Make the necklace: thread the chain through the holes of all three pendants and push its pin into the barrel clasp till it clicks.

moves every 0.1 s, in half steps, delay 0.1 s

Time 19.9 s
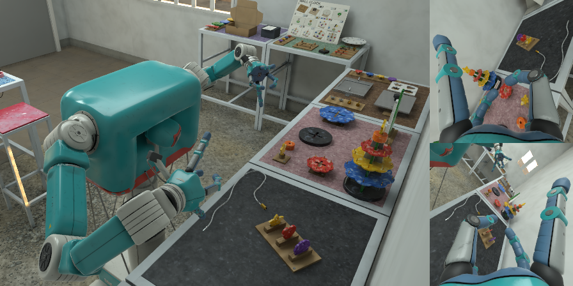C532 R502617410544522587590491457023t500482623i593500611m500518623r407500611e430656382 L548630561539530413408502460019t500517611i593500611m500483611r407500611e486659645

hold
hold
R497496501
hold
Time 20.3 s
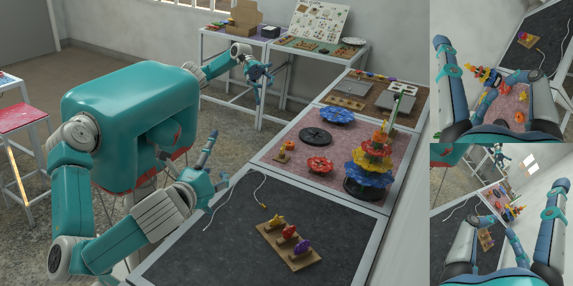C532 R502617409544522587590491456023t500482623i593500611m500518623r407500611e430656381 L548630561539530413408502460019t500517611i593500611m500483611r407500611e486659645

hold
hold
hold
B500500500
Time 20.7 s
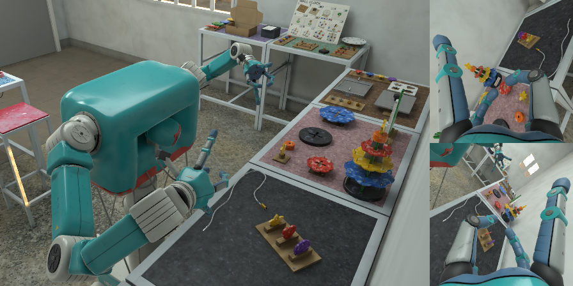C532 R502617409544522587590491456023t500482623i593500611m500518623r407500611e430656381 L548630561539530413408502460019t500517611i593500611m500483611r407500611e486659645

R502498504499500502500
R510502511497500505500
R517506522494502510500
R525510532490504517500e509478494
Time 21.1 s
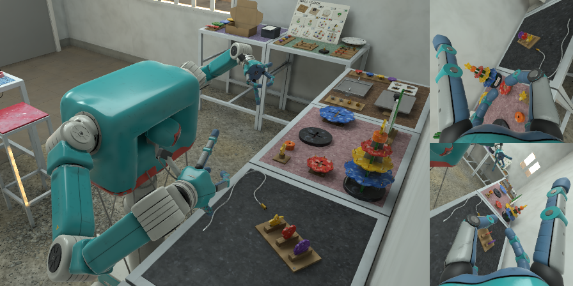C532 R503618411544525586590493456023t500482623i593500611m500518623r407500611e431655381 L548630561539530413408502460019t500517611i593500611m500483611r407500611e486659645

R534516537486506522500e510468492
R538524542484506526500e514462492
R537530546483510527500e516462493
R539538547479514530500e516458493
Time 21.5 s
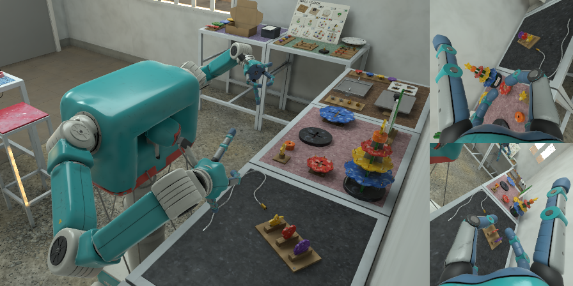C532 R511623419542542581588504453023t500482623i593500611m500518623r407500611e434647380 L548630561539530413408502460019t500517611i593500611m500483611r407500611e486659645

R537546544475516529500e518452494
R533552539473518528500e515448495
R529556529474520527500e514446497
R522558521473522525500e511444497
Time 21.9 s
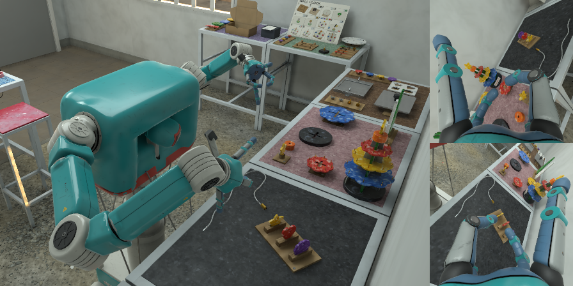C532 R519635428539565565579512440023t500482623i593500611m500518623r407500611e437636379 L548630561539530413408502460019t500517611i593500611m500483611r407500611e486659645

R517560510472524523500e508448498
R512560500474524519500e501452498
R505556491476524516500e498452499
R501550487477522511500e500458500
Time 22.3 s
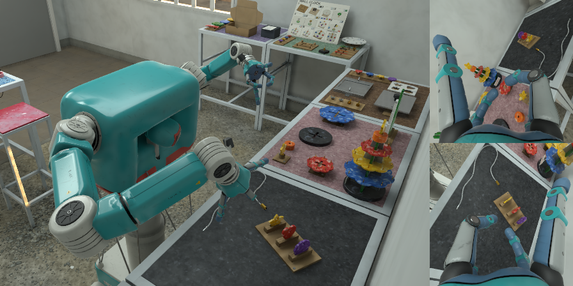C532 R522650428537583541563510423023t500482623i593500611m500518623r407500611e438625379 L548630561539530413408502460019t500517611i593500611m500483611r407500611e486658645

R499546483479520511500e497462501
R496536479483518508500e499468502
R494526482485514505500e499472502
R493526484490512505500e498480499
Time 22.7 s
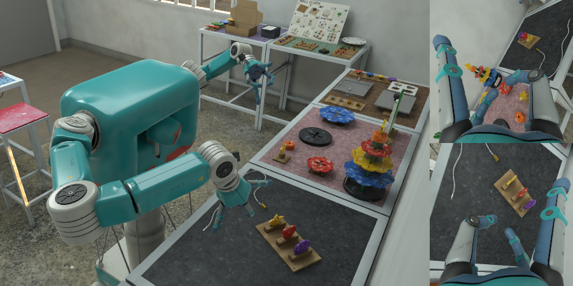C532 R522659424536590526553503415023t500482623i593500611m500518623r407500611e438618379 L548630561539530413408502460019t500517611i593500611m500483611r407500611e486659645

R496512488493508503500e499484502
R495506492494504501500e496490500
Re500498500
hold
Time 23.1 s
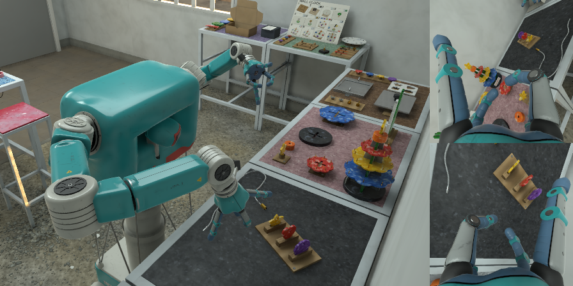C532 R521662421536591519548500412023t500482623i593500611m500518623r407500611e438615379 L548630561539530413408502460019t500517611i593500611m500483611r407500611e486659645

hold
R499498502
hold
L498500499502500501500
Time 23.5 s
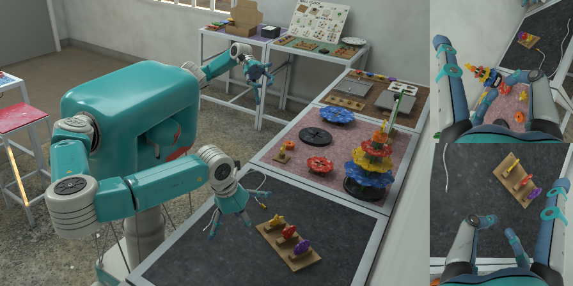C532 R521662422536591519548500412023t500482623i593500611m500518623r407500611e438616379 L548630561539530413408502460019t500517611i593500611m500483611r407500611e486659645

L497506498503502502500
L493514496510506504500
L490522494516508505500e512490503
L486528492519512507500e517488503
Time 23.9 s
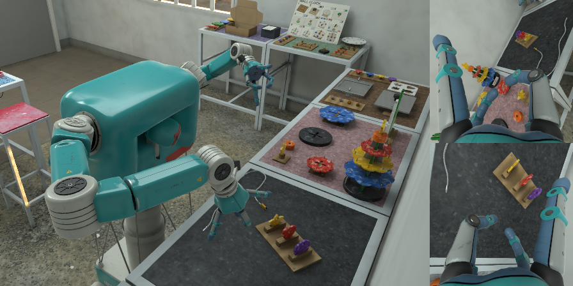C532 R521662422536591519548500412023t500482623i593500611m500518623r407500611e438616379 L547634560535537414407502463019t500517611i593500611m500483611r407500611e487657646

L485536491525514508500e524482503
L482546491531516510500e528476503
L481556493536520510500e534472502
L490560494536520506500e538474500
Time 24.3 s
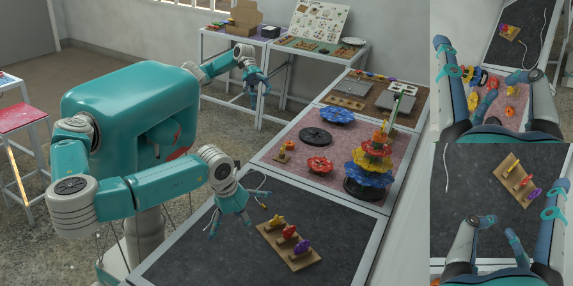C532 R521662422536591519548500412023t500482623i593500611m500518623r407500611e438616379 L544643558523555420404502474019t500517611i593500611m500483611r407500611e493652646

L510550492529514499500e540482496
L531534484516506489500e537496492
L554518472501500479500e537512485
L572500462488494469500e534526483
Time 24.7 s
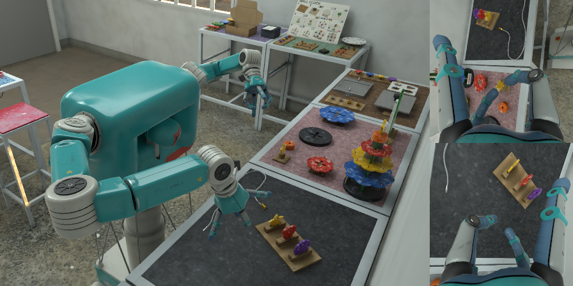C532 R521661422536591519548500412023t500482623i593500611m500518623r407500611e438616379 L548653555519567428402509483019t500517611i593500611m500483611r407500611e502651645

L582484454477490460500
L583468448469490455500
L583454445465490450500
L576442445461492445500e532550463
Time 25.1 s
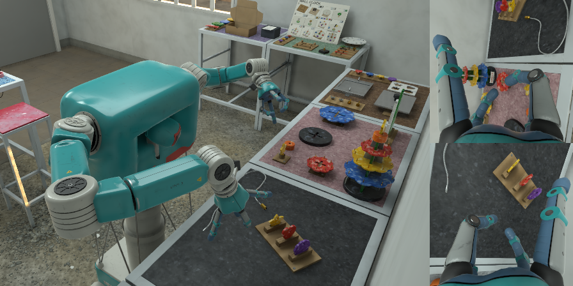C532 R521662422536591519548500412023t500482623i593500611m500518623r407500611e438616379 L566648545540545420410533473019t500517611i593500611m500483611r407500611e509659639

L561432443460494443500e532548459
L545424441461496441500e537546455
L528418440460500438500e540544450
L506416436461504434500e542544443
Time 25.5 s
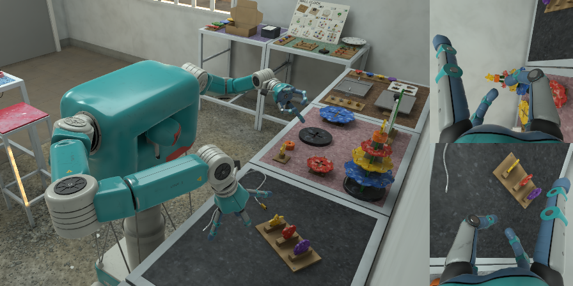C532 R521662422536591519548500412023t500482623i593500611m500518623r407500611e438616379 L579633532553501415431558457019t500517611i593500611m500483611r407500611e518668629

L481416435463508430500e544538440
L455416432464512429500e544532436
L428424430465518427500
L400432429464522424500e548520429
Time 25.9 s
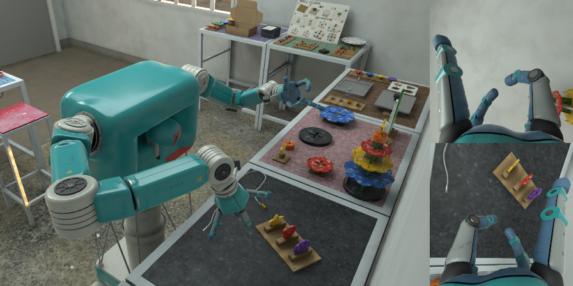C532 R521661422536591519548500412023t500482623i593500611m500518623r407500611e438616379 L573614518534453418462573443019t500517611i593500611m500483611r407500611e528675616

L377446432465526423500e549516424
L354464439467532419500e548508422
L338486447470536418500e547498423
L324510458471542417500e546490420
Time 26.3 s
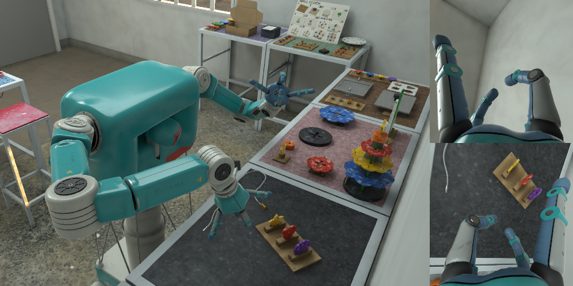C532 R521662421536591519548500412023t500482623i593500611m500518623r407500611e438616379 L543604504481429433493570428019t500517611i593500611m500483611r407500611e539678598

L318536468475548414500e548480417
L319562478481554413500e548472414
L338586490488556413500e548460414
L364600496499554413500e546448418
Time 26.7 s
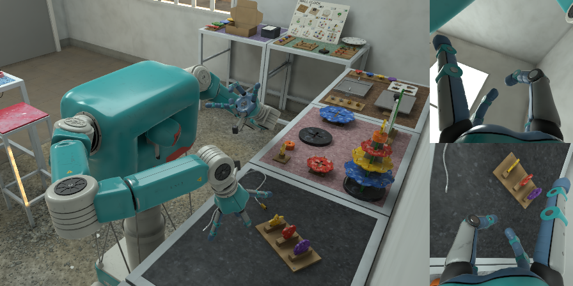C532 R521662421536591519548500412023t500482623i593500611m500518623r407500611e438616379 L503615497421451463504556417019t500517611i593500611m500483611r407500611e549672580

L398606498512546416500e543440423
L429604497520538418500e538432430
L460598492522526422500e534426437
L486588489524516426500e530422443
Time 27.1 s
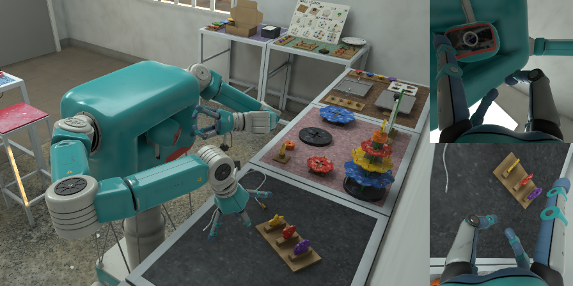C532 R521662421536591519548500412023t500482623i593500611m500518623r407500611e438616379 L483639497401510492513559420019t500517611i593500611m500483611r407500611e557659564

L506580487525508429500e522424448
L521568485522500429500e517424454
L531560484518496432500e512426458
L541550483515492437500e508428465
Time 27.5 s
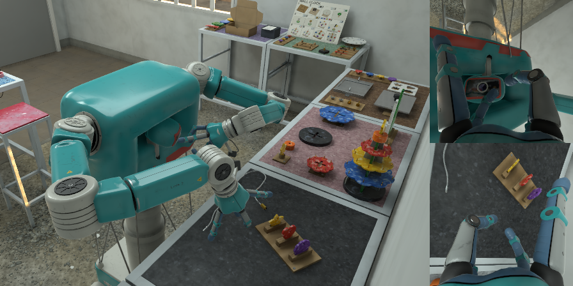C532 R521662421536591519548500412023t500482623i593500611m500518623r407500611e438616379 L487660493424565503545556431019t500517611i593500611m500483611r407500611e561643554

L548540483513490440500e504432467
L554530481509488442500
L554520481507486446500
L553512483504486451500
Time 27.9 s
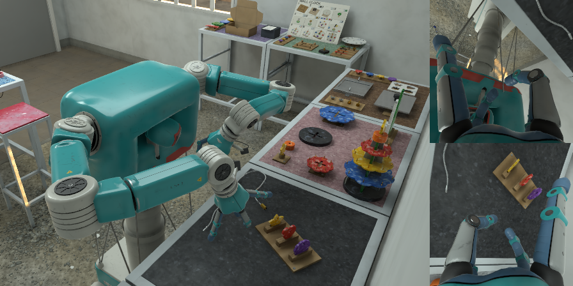C532 R521662421536591519548500412023t500482623i593500611m500518623r407500611e438616379 L498668489453588504569539439019t500517611i593500611m500483611r407500611e561629547

L552506485501486456500
L549500485498488461500
L543496487499490467500
L535494489499490471500
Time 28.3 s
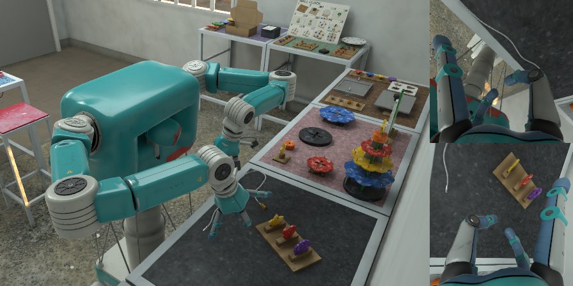C532 R521662421536591519548500412023t500482623i593500611m500518623r407500611e438616379 L510670486482598502583516447019t500517611i593500611m500483611r407500611e560620544

L529492492499492476500
L522492495499494483500
L514494497497496489500
L507496497499498494500e498486499
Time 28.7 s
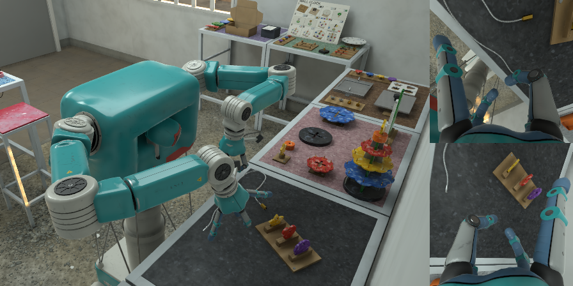C532 R521662421536591519548500412023t500482623i593500611m500518623r407500611e438616379 L516669484498600500588502452019t500517611i593500611m500483611r407500611e560616543

L502496501499498497500e497488498
L499496502
hold
hold
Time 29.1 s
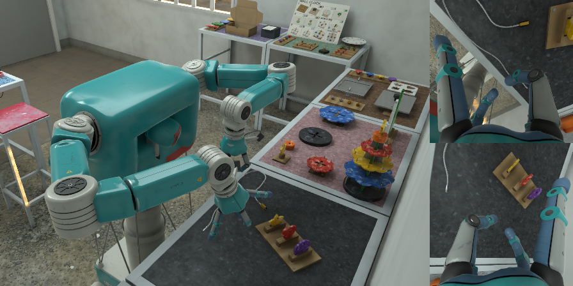C532 R521662421536591519548500412023t500482623i593500611m500518623r407500611e438616379 L517669484500600500588500453019t500517611i593500611m500483611r407500611e559614543

hold
hold
L497496501
L496494502
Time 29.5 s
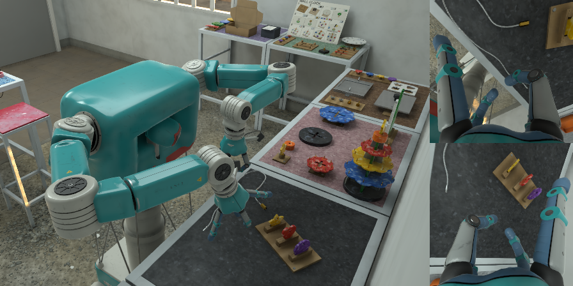C532 R521662421536591519548500412023t500482623i593500611m500518623r407500611e438616379 L517669484500600500588500453019t500517611i593500611m500483611r407500611e559614543

hold
hold
L500500500
L499514502
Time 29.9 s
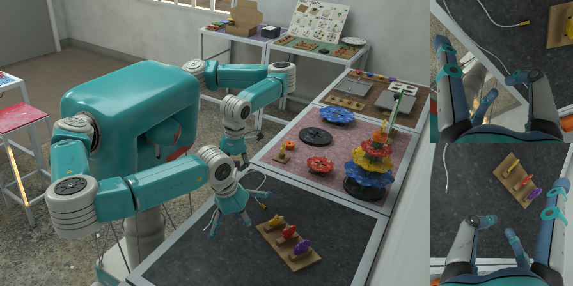C532 R521662421536591519548500412023t500482623i593500611m500518623r407500611e438616379 L516668484500600500588500453019t500517611i593500611m500483611r407500611e559614543

L498532503
L496558507501502498500
L496580507
L495588509500502500500
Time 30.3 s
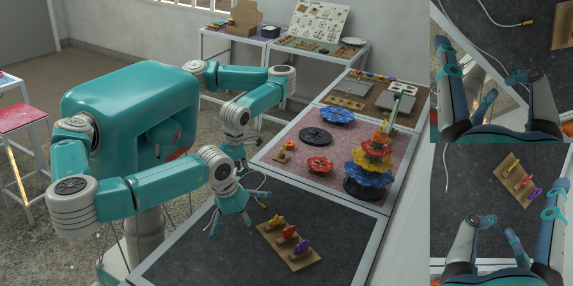C532 R521662421536591519548500412023t500482623i593500611m500518623r407500611e438616379 L516681485500600500588500453019t500517611i593500611m500483611r407500611e560621542

L495584509
L496568507
L498548503
L499528502
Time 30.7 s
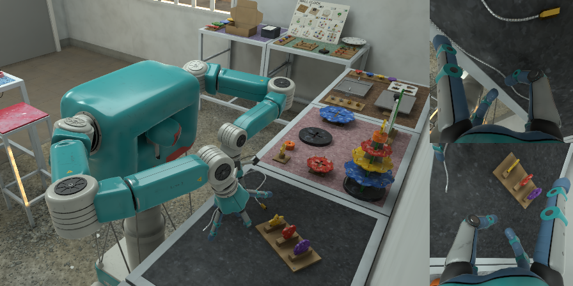C532 R521662421536591519548500412023t500482623i593500611m500518623r407500611e438616379 L516695486500600500588500452019t500517611i593500611m500483611r407500611e560631542

L500512500
L499504502
hold
hold
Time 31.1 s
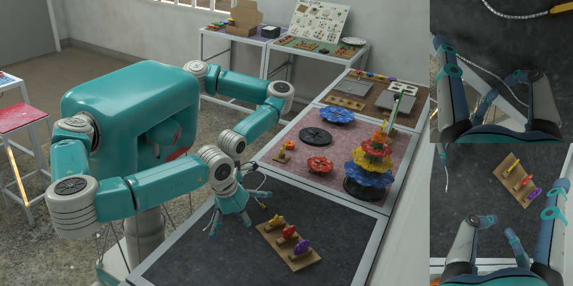C532 R521662421536591519548500412023t500482623i593500611m500518623r407500611e438616379 L515698486500600500588500452019t500517611i593500611m500483611r407500611e560632542

hold
L500498500
L501502498
L501506498
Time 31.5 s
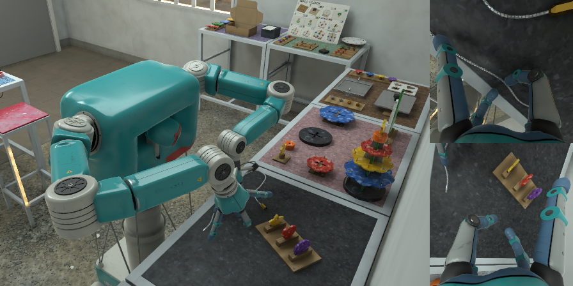C532 R521662421536591519548500412023t500482623i593500611m500518623r407500611e438616379 L516698486500600500588500452019t500517611i593500611m500483611r407500611e560633542

L500508500
L499506502
L499506502
L499506502
